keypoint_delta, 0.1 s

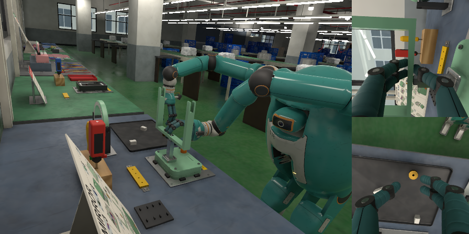R -15 397 1136, -1 100 1, 64 1 -76, 37, tips 0 -28 145, 12 27 147, -12 27 146. L 7 345 838, -88 0 -48, 1 100 -1, 4, tips 0 11 145, 12 -10 146, -12 -10 145. Base. Camera 483, 3 31 95, 100 -9 0

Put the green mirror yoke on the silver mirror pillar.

R500500500498499503504499496t500500500i500499500m500499500 L500502500500495500500504500t500478489i500521489m500519490 B500500500
